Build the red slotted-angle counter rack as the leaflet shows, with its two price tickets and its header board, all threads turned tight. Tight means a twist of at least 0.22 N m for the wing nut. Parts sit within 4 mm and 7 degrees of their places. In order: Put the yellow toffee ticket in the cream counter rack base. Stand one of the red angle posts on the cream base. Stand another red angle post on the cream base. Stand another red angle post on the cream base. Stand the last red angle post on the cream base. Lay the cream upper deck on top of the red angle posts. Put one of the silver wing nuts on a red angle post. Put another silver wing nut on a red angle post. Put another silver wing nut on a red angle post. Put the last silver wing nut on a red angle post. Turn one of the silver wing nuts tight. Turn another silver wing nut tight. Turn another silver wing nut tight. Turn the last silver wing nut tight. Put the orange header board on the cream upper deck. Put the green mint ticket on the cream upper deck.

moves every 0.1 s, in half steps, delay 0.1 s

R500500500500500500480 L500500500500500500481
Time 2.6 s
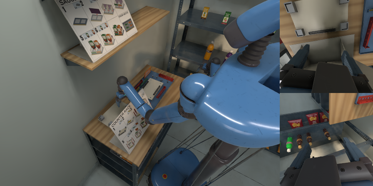C547 R657745547491589545412472538094e649723448 L474745450500600500580500560094e525711394

R490500497498506506500 L490492493502496504500
R476498492495514514460 L474480478506492509463
R459498488492522524460 L457466461508486516500
R445498484489532532460 L445454447511480523460
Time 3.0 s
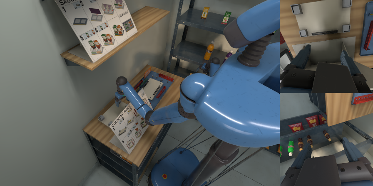C547 R650745546485589543422463550068e649723447 L467740445491599504574504567065e525713391

R433498480484538538460 L440442433514474528466
R424498479479542542460 L440434419515472531462
R424498479475546541465 L445430413515472531500
R422498478470546540500 L451428407512470531500
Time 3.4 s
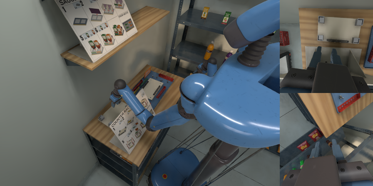C547 R634744541471589535456455578012e646723447 L455725427467594511557510582020e526717382

R422498478469544539500 L462426403512470531500
R424498479467544538500 L473426401512470531500
R425498477464546536500 L482428400510470530500
R425496477461546533500 L491430397509472529500
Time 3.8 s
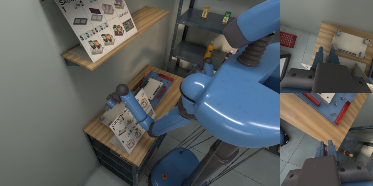C547 R617744536457587525498472596012e644723447 L449709405444582509534513593020e528720374

R425496477459544529500 L503448398508474523500
R425498477455542527500 L515474402504478515500
R427498478454542526500 L526506407502482504500
R427496478453542523500 L537538413500488493500
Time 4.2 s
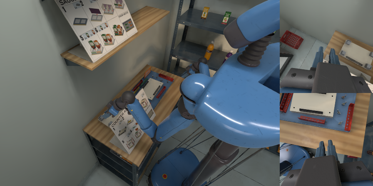C547 R602744532447584513528503596012e641722449 L452705386436577504520512597020e535723366

R428496477451542519500 L546564420499492484500
R428496477448540517500 L557578425501494478500
R428496477448540514500 L564578433502494477500
R429496478446538513500 L567572442504494478500
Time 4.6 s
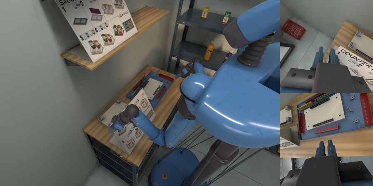C547 R584743526438578498555545570012e638721452 L466722368449586502516508598020e551726358

R431496476446538510500 L561558458504496481500
R431496479445538507500 L548542471503498485500
R431496479445536504500 L532524484502498491500
R429496478442534502500 L513510492501498496500
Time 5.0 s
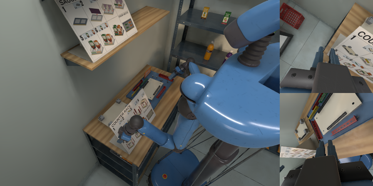C547 R571742522433573486566567534012e634719456 L475730362457590503515504599020e563727356

R431494479441534499500 L501502498
R432496478442532497500
R432496478442532495500
R434494479440530491500
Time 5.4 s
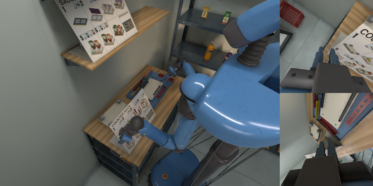C547 R553742516429564470570568479012e628716460 L475730362458591503514504599020e563727356

R435494477441528489500
R435494480441528486500
R435496480440526483500
R435496480441524482500
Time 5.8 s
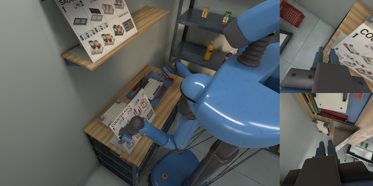C547 R539741511429556457568541440012e620711466 L475730362458591503514504599020e563727356

R438496479444522481500
R444494481449520482500
R455494484457516484500
R465496487468512486500
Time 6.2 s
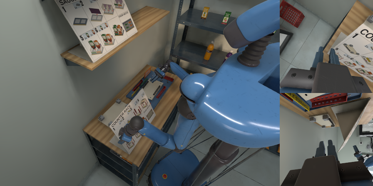C547 R528740508429548448563509423012e613705471 L475730362458591503514504599020e563727356

R480498493482508491500
R492498497494504495500
hold
R502500501500500500500
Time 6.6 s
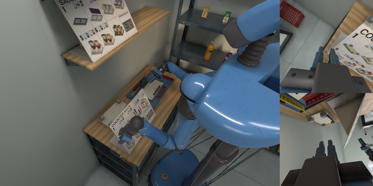C547 R525739507429547447560500420012e611704472 L475730362458591503514504599020e563727356

R502500501
hold
B502497503
B507488512
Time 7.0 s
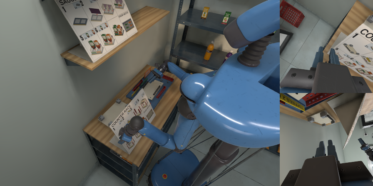C547 R525739507430547447561500420012e611704472 L476731362458591503514503599020e563727356

B513477523
B519467533
B525458542
B530452549
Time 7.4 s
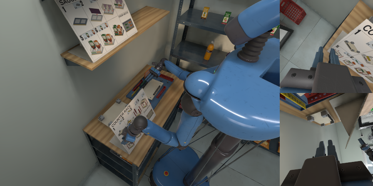C547 R519739512435547440568500426012e607704486 L483731363458591499505503600020e571727366

B532449552
B532448553
B531449553
B529454549
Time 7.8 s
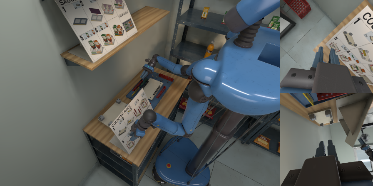C547 R506740521445547431579500438012e598704509 L495730368458590492489504599020e581727384

B525460542
B519468532
B513478523
B506489511
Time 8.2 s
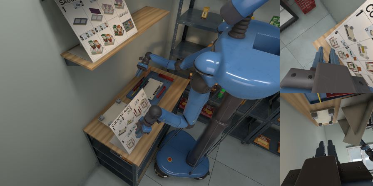C547 R497740526453547425585500447012e590703522 L502730373459590487478504598020e586727397

R501496490
hold
hold
hold
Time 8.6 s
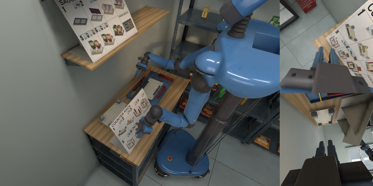C547 R497739524453547425585500447012e589704523 L502731371459591488478503597020e586727397

hold
hold
hold
hold
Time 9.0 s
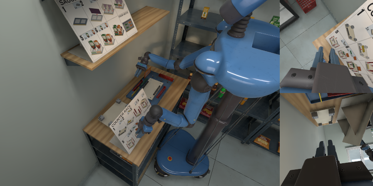C547 R497740526453547425585500447012e590704523 L502730372459591487478504597020e586727398

hold
R501500497 L501502497
R500510500e500510500 L500508500e500510500
R501524502e500524500 L501522502e500524500
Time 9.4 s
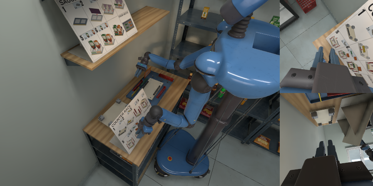C547 R497740525453547425585500447012e589704523 L502731371459590488478504597020e587727397

R499536503e500536500 L501536502e500536500
R500546500e500540500 L500546500e503542501
R500550500e498540501 L500552500e507542503
R500544500e500540500 L500546500e504540502
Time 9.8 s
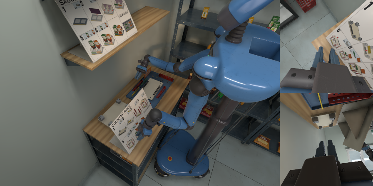C547 R497750525453547425585500447012e589713523 L502741372460591487478504597020e588736398

R500542500e500540500 L500542500e503540501
R502542499e500540500 L500540500e500540500
R500540500e500540500 L500538500e500540500
R500536500e500540500 L500536500e497540499
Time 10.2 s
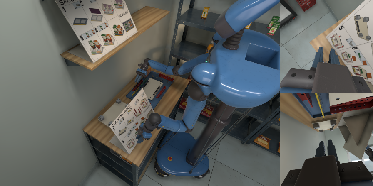C547 R497760525453547425585500447012e589721523 L502751372459591487478504597020e588745398

R500538500e500540500 L500538500e497540499
R500538500e500542500 L500538500e497540499
R500540500e500542500 L500540500e500542500
R500536500e502542499 L500536500e497542499
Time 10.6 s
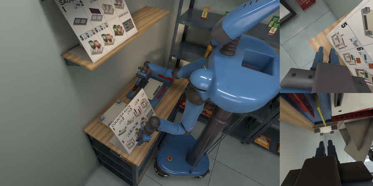C547 R497770525453547425585500447012e589730523 L502760372459591487478504597020e588754398

R500526500e502542499 L502526499e491540496
R502512499
R502502499 L500502500
hold
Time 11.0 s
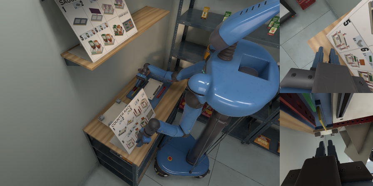C547 R497772525453547425585500447012e590736523 L502762372459590487478504597020e586759397

hold
R500500500
hold
R503512501
R508526502
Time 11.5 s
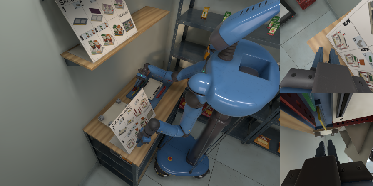C547 R497773525453547425585500447012e590736523 L502763372459591487478504597020e586759397

R508530502
R506526501
R501516502
R500506500
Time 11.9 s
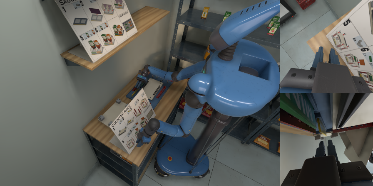C547 R499778525453547425585500447012e590736523 L502763372459591487478504597020e586759397

hold
hold
R497508499
R496518498
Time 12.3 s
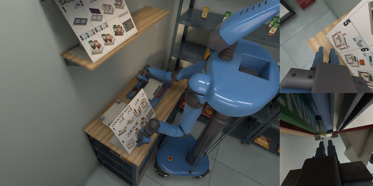C547 R498779525453547425585500447012e589735524 L502763372459591487478504597020e586759397

R496520498
R497520499
R500516500
R500514500
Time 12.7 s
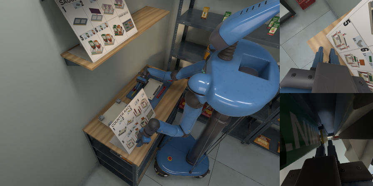C547 R498783525453547425585500447012e588734524 L502763372459591487478504597020e586759397

R500508500
hold
hold
R500500500500500500488
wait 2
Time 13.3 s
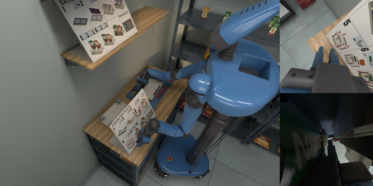C547 R498785525453547425585500447012e587733525 L502763372459591487478504597020e586759397

hold
hold
hold
hold
hold
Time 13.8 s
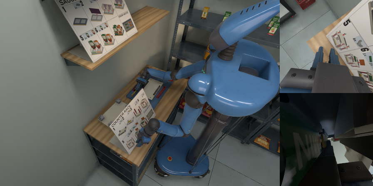C547 R498785525453547425585500447003e587733525 L502763372459591487478504597020e586759397

R500492500
R500482500
R498472494
R495464484
R486462466502500499500
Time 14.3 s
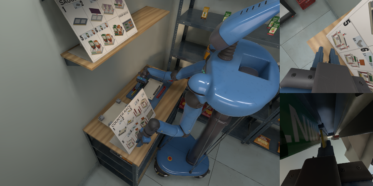C547 R497779524453547425585500447003e589735523 L502763372459591487478504597020e586759397

R477462446503502498500
R466462422
R459462403502502499500
R457466392
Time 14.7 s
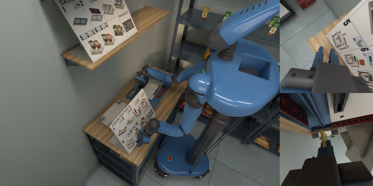C547 R490771507453550427584500446003e589739514 L502763372459591487478504597020e586759397

R457470388
R455480389498502501500
R453490390497502502500
R454504387497502502500
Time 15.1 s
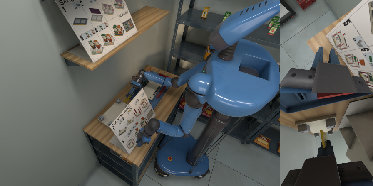C547 R481767486453549427584500445003e585739503 L502763372459591487478504597020e586759397

R454516387497502502500
R457522392
R462526403499502503500
R470530424
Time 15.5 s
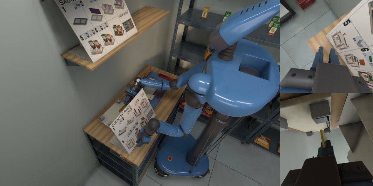C547 R472770461452547426583499445003e579736494 L502763372459591487478504597020e586759397

R480530446
R489526472500502500500
R495520489
R499512498
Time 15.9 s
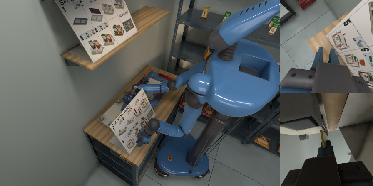C547 R468777451450547427583500444003e575733491 L502763372459591487478504597020e586759397

hold
hold
hold
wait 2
R502502499
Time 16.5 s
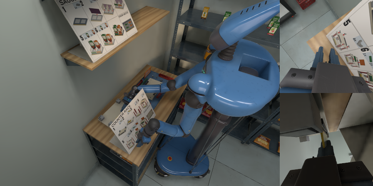C547 R468777451450547427583500444003e575732491 L502763372459591487478504597020e586759397

R503506501
R503508501500498500500
R501510502
R500510500
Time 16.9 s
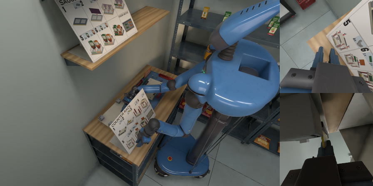C547 R468779451451547427583500444003e574732491 L502763372459591487478504597020e586759397

R500510500
R502510499
R500510500
R500510500
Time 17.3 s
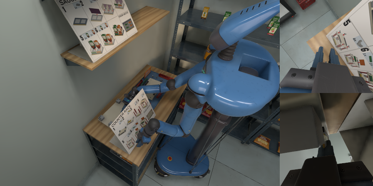C547 R468782451451547426583500444003e573731491 L502763372459591487478504597020e586759397

R500508500
R500508500
hold
hold
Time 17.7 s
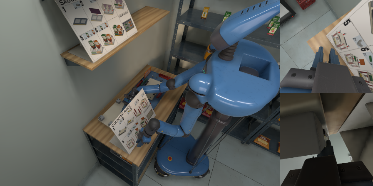C547 R468782451451547427583500444003e573730491 L502763372459590487478504597020e586759397

R500506500502500499511
R502502499
hold
hold
R500500500
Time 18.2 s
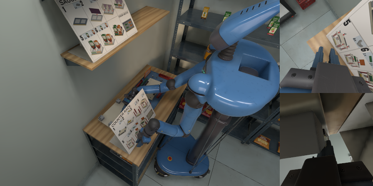C547 R468782451451547427583500444014e573731491 L502763372459591487478504597020e586759397

hold
hold
hold
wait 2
R500492500 L481484500500502507497
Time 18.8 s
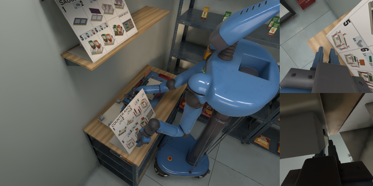C547 R468782451451548427583500444014e573731491 L502762372459590488478503597020e586759397

R501484502 L461464501500504512500
R502476503 L440444503500508519500
R505472508501500502500 L426430503501510523500
R515470524505500504500 L418414505499510529500
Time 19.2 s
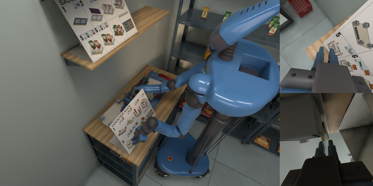C547 R468777452451548427583501444014e576733491 L490751372447584490483501599017e575758394

R524472541510500505500 L417402508499512532496
R537476562515500509500 L422392512499514532500
R547478581519500511500 L428388513499514532500
R558480594523500509500 L435388518499514532500
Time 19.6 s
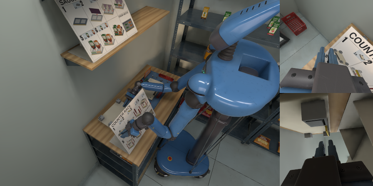C547 R478771468447553434582514445014e586742495 L471726375426568496494499600013e556755389

R562480600526500507500 L442390525499516529500
R564482607528502506500 L449404542496520524500
R564482607528502506500 L455426560495524518500
R564482607529502505500 L464452585496530512500
